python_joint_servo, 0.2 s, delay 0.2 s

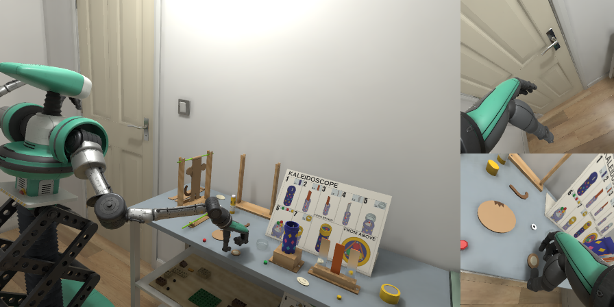R joints -15 50 49 75 62 -58 -34, 333 -736 17, -3 -17 -99, 97 -24 1, 25, tips 16 19 107, 16 75 108, 6 44 74, -10 40 66, -21 39 60. L joints 77 111 -36 112 105 -80 9, 380 461 380, 0 0 -100, -100 0 0, 96, tips 15 12 123, 21 -106 124, 4 -106 125, -13 -107 122, -28 -104 102. Torso joints 209. Base. Camera -541 -1252 677, 80 53 -27, 57 -82 8
right.servo_j([-0.262, 0.866, 0.851, 1.317, 1.084, -1.012, -0.594])
right.gripper.move(0.025)
right.move_thumb(0.016, 0.019, 0.107)
right.move_index(0.016, 0.075, 0.108)
right.move_middle(0.006, 0.044, 0.074)
right.move_ring(-0.010, 0.040, 0.066)
right.move_little(-0.021, 0.039, 0.060)
left.servo_j([1.335, 1.937, -0.624, 1.955, 1.841, -1.390, 0.159])
left.gripper.move(0.096)
left.move_thumb(0.015, 0.012, 0.123)
left.move_index(0.021, -0.106, 0.124)
left.move_middle(0.004, -0.106, 0.125)
left.move_ring(-0.013, -0.107, 0.122)
left.move_little(-0.028, -0.104, 0.102)
torso.move(0.209)
base.move(0.000, 0.000, 0.000)

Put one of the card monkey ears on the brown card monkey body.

right.servo_j([-0.253, 0.860, 0.837, 1.303, 1.083, -0.997, -0.605])
